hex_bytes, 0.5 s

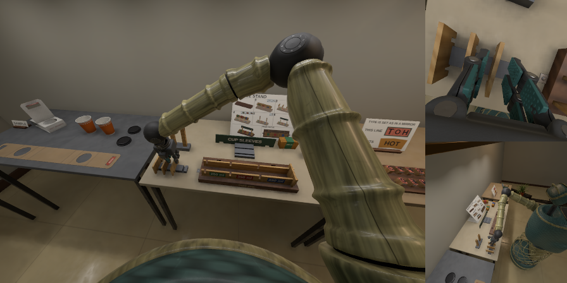R -207 548 498, 4 95 30, 99 0 -12, 32. Base. Camera 1443, 0 66 75, 100 0 0

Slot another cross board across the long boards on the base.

78A7F695A800800800B60800800800
